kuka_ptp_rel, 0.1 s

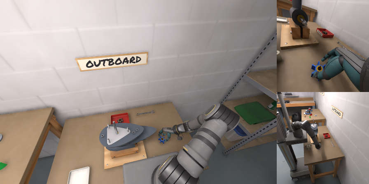R joints 62 62 16 107 37 43 -112, 325 -106 41, -28 38 -88, 80 59 0, 26, tips 13 12 105, 13 66 105, 5 36 63. Torso joints 574. Base. Head -12 44. Camera 20 141 850, 70 -15 -69, -21 -98 0

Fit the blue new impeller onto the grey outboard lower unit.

PTP_REL {A1 -0.02, A2 0.97, A3 -0.09, A4 -0.68, A5 -0.08, A6 -0.19, A7 -0.24}
GRIP(26.5)
